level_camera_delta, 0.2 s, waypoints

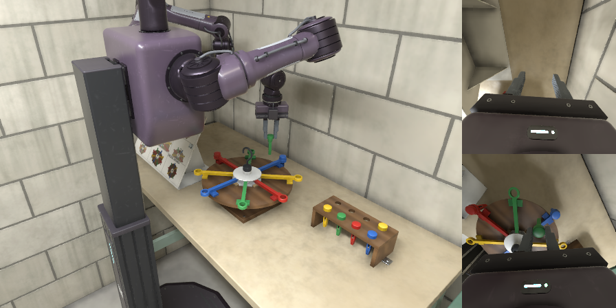R 138 522 1115, 0 100 0, 100 0 3, 24. L -37 472 1434, 0 100 0, 84 0 55, 56. Base. Camera 743, 0 47 88, 100 1 0

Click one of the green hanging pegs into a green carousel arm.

R462501543500510501476 L500500500500500500500 B500500500
